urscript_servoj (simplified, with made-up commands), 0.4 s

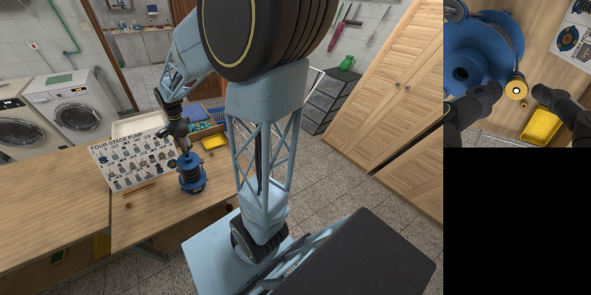R joints -3 8 4 120 -1 52 -6, 555 65 1079, -1 0 -100, 97 25 -1, 34, tips 0 -30 176, 30 124 157, 0 28 178, -30 125 157. Torso joints 480. Base. Camera 8 162 1631, 58 -35 -73, -51 -86 0
servoj([-0.0591, 0.1438, 0.0775, 2.0976, -0.0132, 0.9099, -0.1059])
rq_move(197)
set_thumb([0.000, -0.030, 0.176])
set_index([0.030, 0.124, 0.157])
set_middle([0.000, 0.028, 0.178])
set_ring([-0.030, 0.125, 0.157])
set_torso([0.480])
set_base([0.000, 0.000, 0.0000])

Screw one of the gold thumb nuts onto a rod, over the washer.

servoj([0.0011, 0.1457, 0.1465, 2.1029, -0.0313, 0.9024, -0.7960])
rq_move(207)
set_thumb([0.000, -0.026, 0.176])
set_middle([0.000, 0.024, 0.178])
set_ring([-0.030, 0.124, 0.158])
